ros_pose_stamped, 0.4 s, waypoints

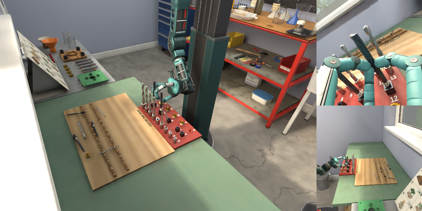R 321 201 104, 100 6 -1, 2 -51 -86, 5, tips 0 -6 135, 17 10 136, -6 3 136. Base. Camera 667 969 657, -35 -72 -60, -91 42 1
pose: {position: {x: 0.3213, y: 0.2010, z: 0.1043}, orientation: {x: -0.628, y: 0.335, z: -0.599, w: 0.366}}
gripper: {position: 0.0055}
thumb: {thumb_x: 0.0000, thumb_y: -0.0064, thumb_z: 0.1354}
index: {index_x: 0.0172, index_y: 0.0099, index_z: 0.1362}
middle: {middle_x: -0.0060, middle_y: 0.0035, middle_z: 0.1361}
base: {forward: 0.0000, left: 0.0000, turn_left: 0.000}

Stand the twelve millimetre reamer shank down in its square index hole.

pose: {position: {x: 0.3213, y: 0.2010, z: 0.1023}, orientation: {x: -0.628, y: 0.336, z: -0.599, w: 0.366}}
gripper: {position: 0.0068}
thumb: {thumb_x: 0.0000, thumb_y: -0.0174, thumb_z: 0.1374}
index: {index_x: 0.0152, index_y: 0.0089, index_z: 0.1352}
middle: {middle_x: -0.0140, middle_y: 0.0075, middle_z: 0.1351}
base: {forward: -0.0001, left: 0.0000, turn_left: 0.000}
